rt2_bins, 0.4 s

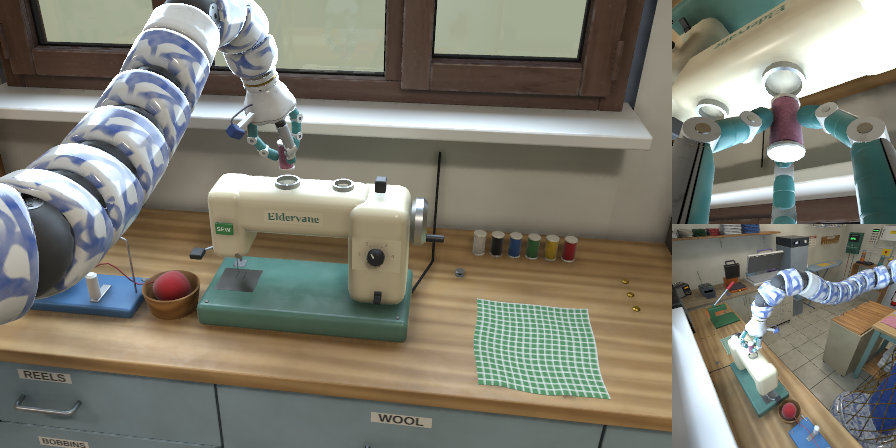R 874 223 335, 33 10 -94, 18 97 17, 24, tips 0 -19 146, 19 10 146, -17 10 146. Camera 293 -733 796, 51 71 -48, 81 -59 -1

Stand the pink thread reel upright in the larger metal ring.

0 128 127 126 128 129 128 238 129 128 127 127 128 127 127 129 129
